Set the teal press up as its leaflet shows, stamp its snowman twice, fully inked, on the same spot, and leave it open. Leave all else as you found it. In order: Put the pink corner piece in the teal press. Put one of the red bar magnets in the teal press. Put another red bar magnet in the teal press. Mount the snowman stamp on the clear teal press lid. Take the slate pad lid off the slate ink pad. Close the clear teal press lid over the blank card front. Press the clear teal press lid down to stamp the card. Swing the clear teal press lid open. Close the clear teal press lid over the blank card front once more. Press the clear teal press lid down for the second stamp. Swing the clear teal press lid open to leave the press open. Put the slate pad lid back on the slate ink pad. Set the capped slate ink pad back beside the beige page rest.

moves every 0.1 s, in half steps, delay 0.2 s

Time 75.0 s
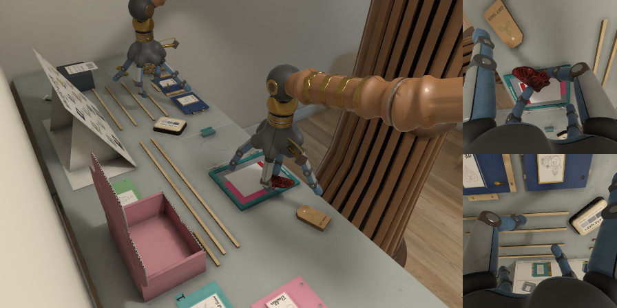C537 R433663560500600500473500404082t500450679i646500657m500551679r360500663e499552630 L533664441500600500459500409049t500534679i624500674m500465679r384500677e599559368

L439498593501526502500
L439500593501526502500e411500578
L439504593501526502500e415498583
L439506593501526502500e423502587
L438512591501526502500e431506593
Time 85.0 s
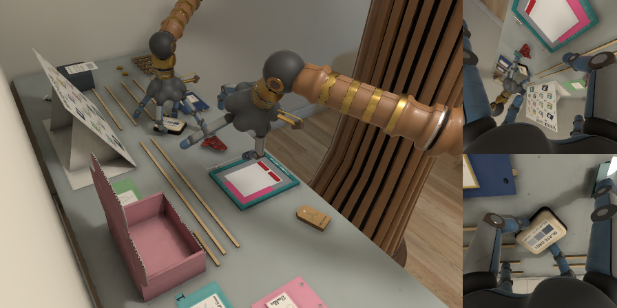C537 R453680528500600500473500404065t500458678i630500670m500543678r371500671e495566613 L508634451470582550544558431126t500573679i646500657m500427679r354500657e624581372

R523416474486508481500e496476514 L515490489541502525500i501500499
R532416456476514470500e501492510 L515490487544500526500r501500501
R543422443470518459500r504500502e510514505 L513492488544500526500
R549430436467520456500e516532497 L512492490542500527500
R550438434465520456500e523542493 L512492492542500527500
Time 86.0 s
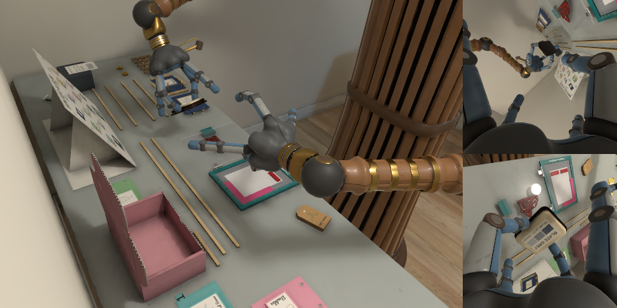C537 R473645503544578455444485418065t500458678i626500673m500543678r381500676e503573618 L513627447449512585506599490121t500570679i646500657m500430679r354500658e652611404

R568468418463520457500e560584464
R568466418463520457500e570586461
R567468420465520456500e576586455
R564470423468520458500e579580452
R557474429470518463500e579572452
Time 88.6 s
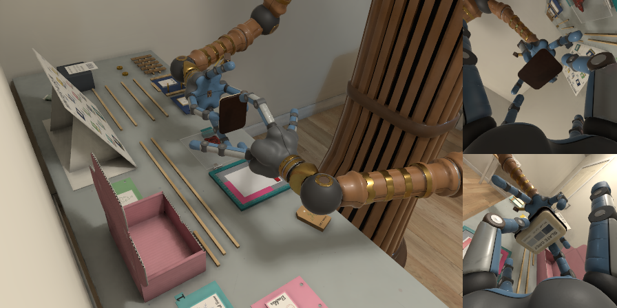C537 R505627462551500414414500449065t500458678i626500673m500543678r382500677e538611599 L514627447449500586500600500121t500570679i646500657m500430679r354500658e651614410

L482500535503500501500t500496500i499500501m500505500r501500500
L486498528t500501500i500500499m500498500r498500498e482500502
L491498519500500500500r497500497e489498497
L497498511i504500496r497500497
Li503500497m500499500r495500496
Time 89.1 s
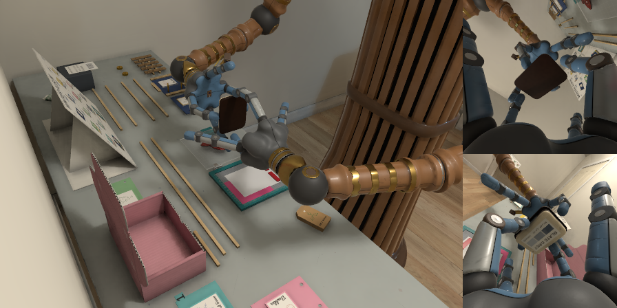C537 R505627462551500414414500449065t500458678i626500673m500543678r382500677e538611599 L509627455449498586499600502114t500567679i643500660m500434679r359500662e647616414

L503498501i503500497r495500496
hold
Li503500497
Lt500494500i506500495m500506500
Lt500489500m500511500
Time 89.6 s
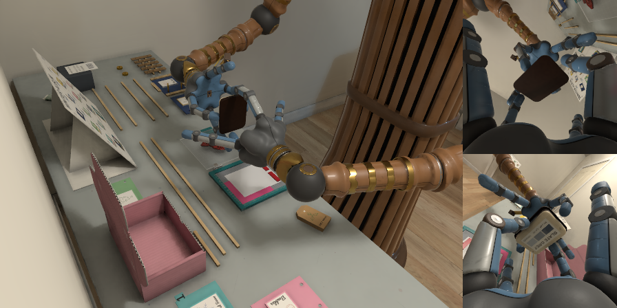C537 R505627462551500414414500449065t500458678i626500673m500543678r382500677e538611599 L508627457449498586499600502118t500569679i640500663m500431679r355500658e647616414

Lt500488500m500512500
Lt500495499i502500498m500508499r502500501
Lt500488497i497500502m500519496r505500504
Lt500480494i493500506m500530491r508500506
Lt500479494i492500506m500531491r508500506
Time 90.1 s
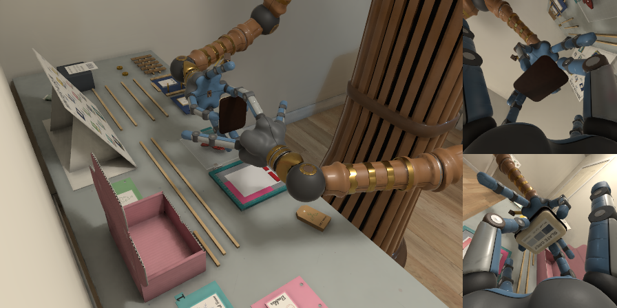C537 R505627462551500414414500449065t500458678i626500673m500543678r382500677e538611599 L508627457449498586499600502102t500560679i645500658m500439679r355500658e647616414

Lt500478494i492500506m500532491r508500506
Li492500506r508500506
Rm502489497 Li492500505r508500505
Li492500505r508500505
Li492500505r508500505
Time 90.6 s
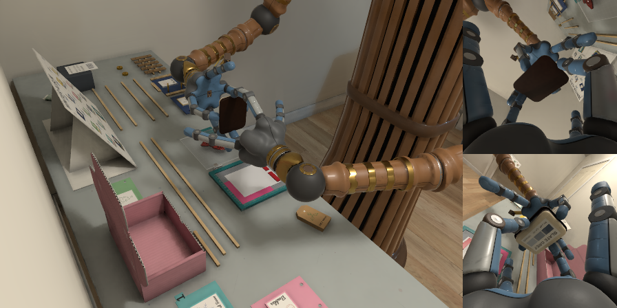C537 R505627462551500414414500449065t500458678i626500673m500543678r382500677e538611599 L508627457449498586499600502100t500559678i634500667m500440679r366500667e647616414

Li492500505r508500505
Li492500504r509500504
R501498504 L504498499r508500504
R499498509 L506498494
R494498514 L508500487i496500502r503500502
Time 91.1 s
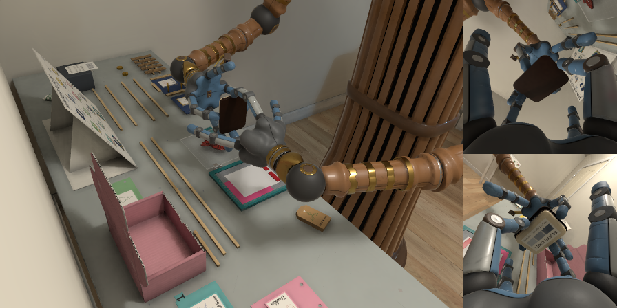C537 R505627462551500414414500449065t500458678i626500673m500542678r382500677e538611599 L508627457449498586499600502100t500559678i622500675m500440679r379500674e647616414

R491498519m499490496 L514500483
R487498525 L517498476
R479506526508500504500 L521496468492506502500
R469520520519500513500e455468523 L522492464480514504500
R457536518532498521500 L518490465469524508500
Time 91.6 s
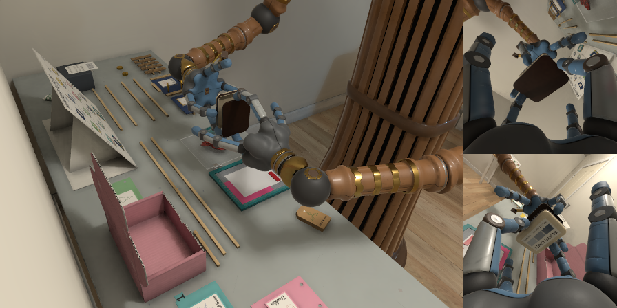C537 R502627466551500414414500449065t500458678i626500673m501542678r382500677e538611601 L511627453449498586500600502100t500559678i616500677m500440679r384500677e648616413

R445550519544498526500 L514492471457530511500e458440400
R436556522549500531500 L509494476453532511500e452430400
R434556525552500532500 L507494481453534511500e446428410
R436554524552500532500 L507494487452534513500e442430422
R436556524551500534500 L503496495452534513500e441430433
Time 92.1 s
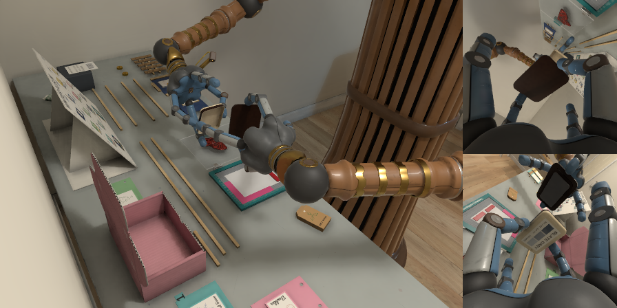C537 R489639472549537421415500448065t500458678i626500673m500542678r382500677e520597608 L515627444468524592489595472100t500559678i616500677m500440679r384500677e641603392

R436556522551500534500 L499496498451532511500
R438556522553500534500 L496500501453532511500
R437558520553500534500 L495502506453534511500
R437560520553500534500e427434422 L495502510451534511500
R439558519550500532500e438444410 L492502515452532513500
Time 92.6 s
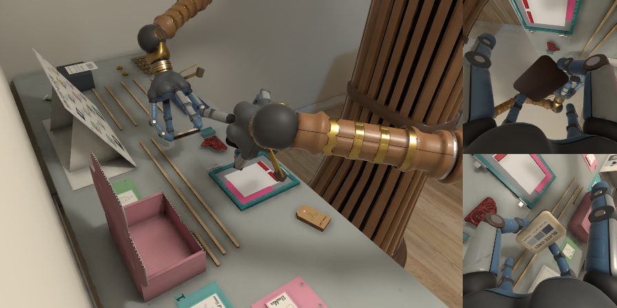C537 R470657479531581450416499446065t500458678i626500673m500542678r382500677e496575604 L516628442492561579465572440100t500559678i616500677m500440679r384500677e626584374

R439556519550500532500e451458398 L491504518452532513500
R451550518543500529500e465474402 L490506520451532511500
R468540512529500520500e480490424 L488508523451534511500
R486530509516500512500e493502450 L487508525454534513500
R497526505 L488508527454532513500
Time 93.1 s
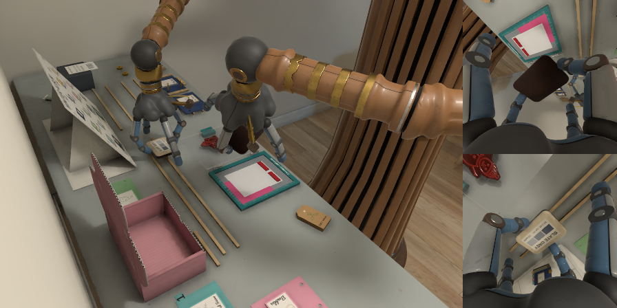C537 R452674485505600492416500446065t500458678i626500673m500542678r382500677e482562581 L513630444504590543437536431100t500559678i616500677m500440679r384500677e605566368

R503520503503500501500t500503499m500495499 L488508527457528511500
Rt500499500m500499500 L488508527467522508500
Rm500501500 L493504517478514505500
Rt500498500m500501500 L498500507
Rt500498500m500502500
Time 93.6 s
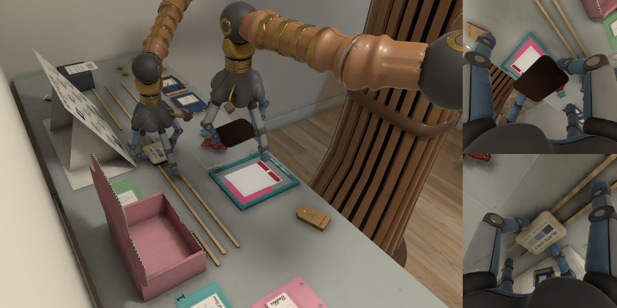C537 R449680487500600500416500446066t500457678i626500673m500543678r382500677e481563575 L509634450501600504417503444100t500559678i616500677m500440679r384500677e582552374

Rt500497500m500503500
hold
R503498501t500498500i510500493m500503500r486500492
R501496504i511500492r483500490
R494480514t500499500i511500492r484500490
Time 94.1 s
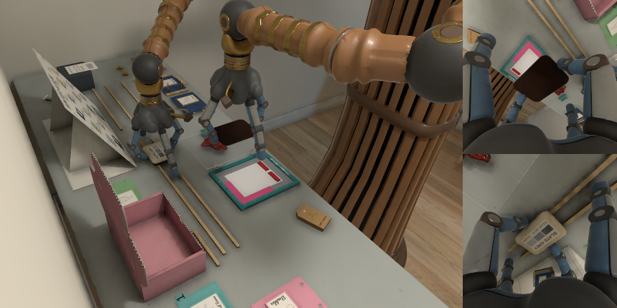C537 R449680486500600500416500446073t500453678i626500673m500546678r382500677e481563575 L508634450500600500416500446100t500559678i616500677m500440679r384500677e580551376

R488460529498496501500t500502500i513500489m500498500r482500486
R492448555492482502500t500508500m500492500
R499448578487466504500t500511500i507500494m500489500e507464603 L503500503
R511456589482454503500t500511500m500489500r497500497e518464616 L498512520
R519466586480448502500t500511500m500488500e530472614 L492526536
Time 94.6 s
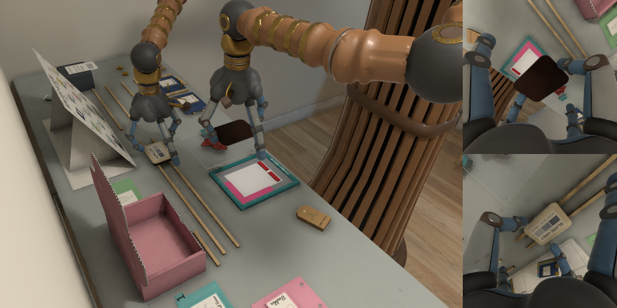C537 R447674493499600497420498441071t500455678i643500660m500545679r357500660e481559585 L508634450500600500416500446100t500559678i616500677m500440679r384500677e580551376

R523474581480446502500t500510500m500489500e538480608 L483542553
R526478576478446503500t500502499i498500502m500496498r501500501e543482598 L477552568e453528557
R532482569478446503500t500501500i499500500m500499500r499500500 L477560579e450532566
R536482566478446505500m500499500 L475562581e451534572
R538482559478446505500t500504499i499500501m500494499r502500502 L476564583
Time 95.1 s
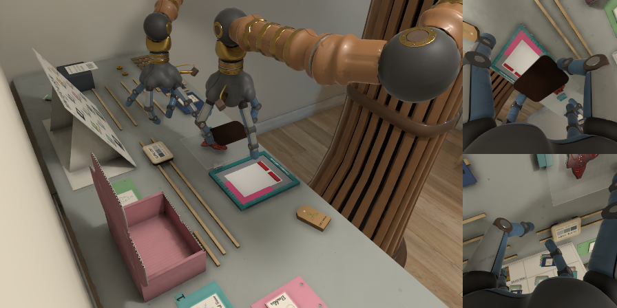C537 R452665515501598478457481412039t500471678i646500657m500529678r354500657e490551617 L504643462501600500416501446100t500559678i616500677m500440679r384500677e572557385

R539482557478446503500t500501500i502500499m500499500r501500501 L474562584
R540484553480446502500i501500500m499500500 L475564586
R541486550480446502500t500502499i498500502m500497498r502500502 L474564584
R544486547478446503500t500499501i499500500m500501501r500500499 L476558577e470524583
R545488542478448503500t500502499i499500501m500497499r501500500 L479552567e474518577
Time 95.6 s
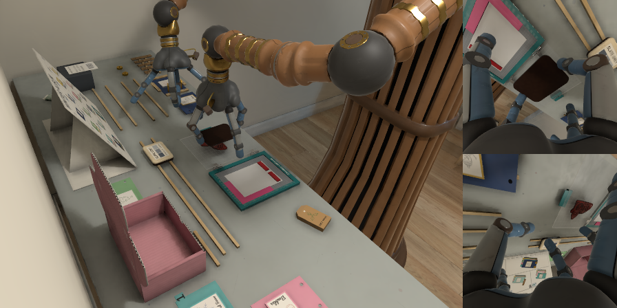C537 R462660532512592462507461408037t500472678i647500657m500528678r354500658e504549637 L497661485501600500416501446100t500559678i616500677m500440679r384500677e560566407

R540490527484456503500t500504498i496500504m500494497r503500503 L487538550
R531494513488468502500t500507497i492500506m500490496r505500504 L492526534
R518498505494484500500r507500505 L494520514
Ri492500506r508500506 L501518504
Rt500494503i508500493m500508504r491500492 L504516499
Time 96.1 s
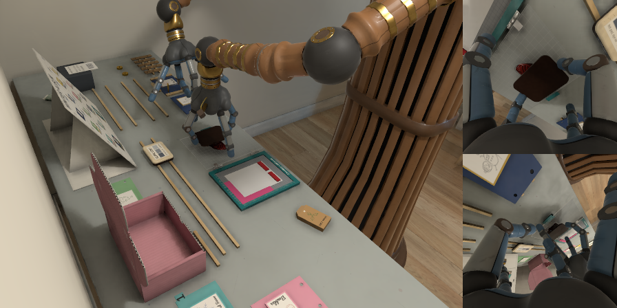C537 R473657541528585455545447428026t500476676i641500662m500521675r360500663e514552645 L491674502501600499416501446100t500559678i616500677m500440679r384500677e554571425

Rt500497502i507500494m500504503r491500493 L502512499
Rt500496503i509500493m500508504r490500491
hold
R502498499
hold
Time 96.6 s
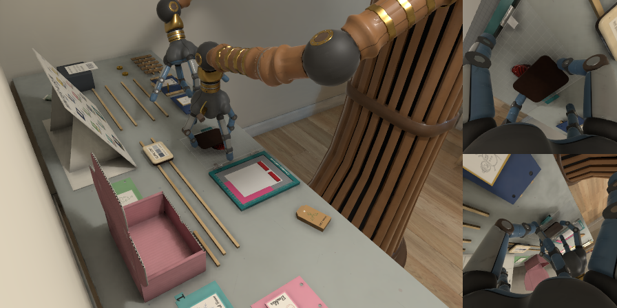C537 R473657541529585455546447429029t500474678i644500659m500523677r356500660e515553645 L491677502500600500416500446099t500559678i616500677m500440678r384500677e554573426

hold
L504504499
L504494499
L503484497
L512480486
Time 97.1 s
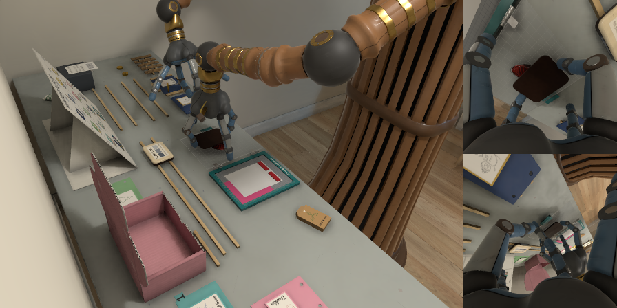C537 R473657541529585455546447429034t500473679i646500658m500527679r354500657e515553645 L491677502500600500416500446099t500559678i616500677m500440678r384500677e554573426

L522484470
L528494462
L525502465e514500471
L515510481e505500488
L506514494
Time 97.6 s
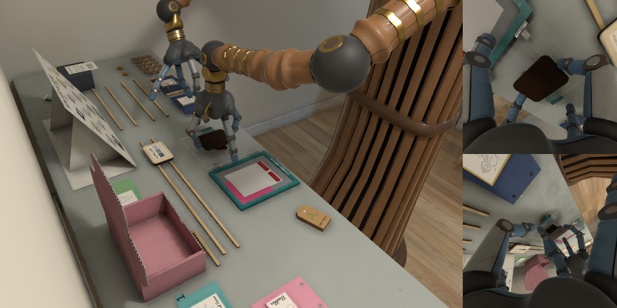C537 R473657541529585455546447429034t500473679i646500658m500527679r354500657e515553645 L495674496500600500416500446099t500559678i616500677m500440679r384500677e557573419

L504514499
L502510499
L502506499
hold
hold
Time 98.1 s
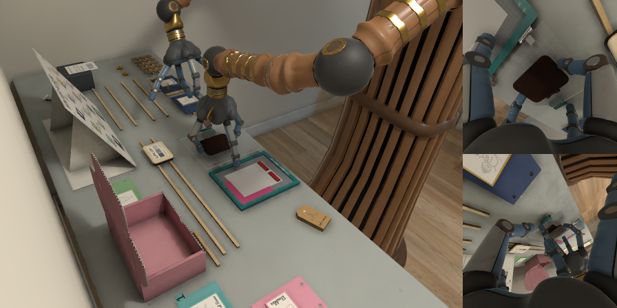C537 R473657542529585455546447429034t500473679i646500658m500527679r354500657e515553645 L496677494500600500416500446099t500559678i616500677m500440678r384500677e559574417

hold
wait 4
R501498497
hold
Lt500479495m499533490
hold
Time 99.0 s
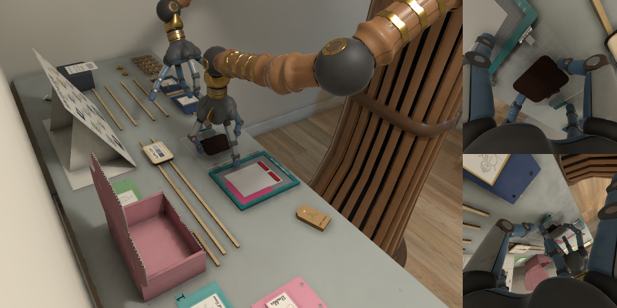C537 R473657541529585455546447429034t500473679i646500658m500527679r354500657e514553645 L496677494500600500416500446099t500559678i616500677m500440678r384500677e558574417

R508502493e492498494 L503494497
R515512481 L503472495
R523524466 L508458472
R533536452 L519460433
R539540446501500502500 L526466404e538480421
R538538446 L528468390e544476415
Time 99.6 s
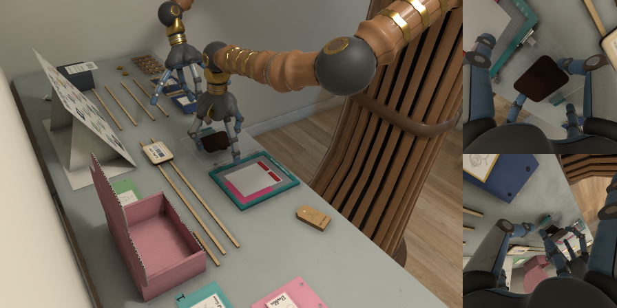C537 R476661537529584455546446429034t500473679i646500658m500527679r354500657e513555643 L496672492500600500416500446100t500559678i616500677m499440679r384500677e559572413

R530532457 L529472386e549476417
R522524470 L529472386e553476422
R514514483 L529472386e556474426
L529474386m501532491e557472429
R504498499 L529476386e559470435
